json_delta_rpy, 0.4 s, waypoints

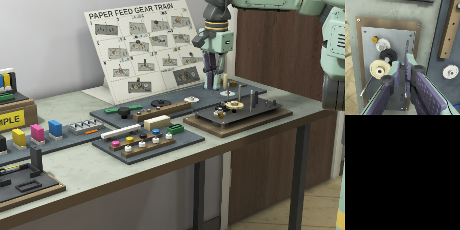R 595 78 113, 1 0 -100, 100 8 1, 8. Base. Camera -505 1156 570, 72 -61 -34, -64 -77 1

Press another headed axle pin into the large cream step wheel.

{"arm": {"position": {"x": -47.3, "y": -33.8, "z": -9.1}, "rotation": {"roll": -0.2, "pitch": 0.6, "yaw": 2.2}, "grip": 0.00}}
